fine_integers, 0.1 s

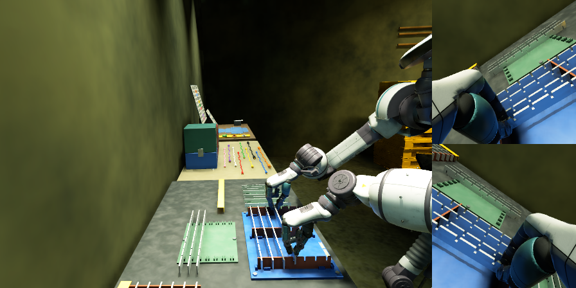R 670 -29 54, 13 0 -99, 99 1 13, 0, tips 22 50 152, 25 68 154, 8 55 79. L 670 295 54, 13 0 -99, -99 0 -14, 0, tips 22 -50 152, 25 -67 154, 9 -56 79. Base. Camera 869 1078 558, 3 -98 -20, -100 -3 -4
67011,-2913,5356,21458,21573,1419,0,2180,5037,15215,2477,6758,15399,842,5525,7946,67039,29476,5419,-21513,21471,-1408,0,2172,-5031,15244,2485,-6748,15441,885,-5560,7899,0,0,0

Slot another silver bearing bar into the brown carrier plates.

67013,-2911,4856,21431,21599,1429,0,2580,8341,13542,3173,3469,13609,840,5524,7931,66940,29457,4919,-21422,21567,-1415,0,2670,-8530,13525,3160,-3344,13650,886,-5482,7952,-5,10,-1
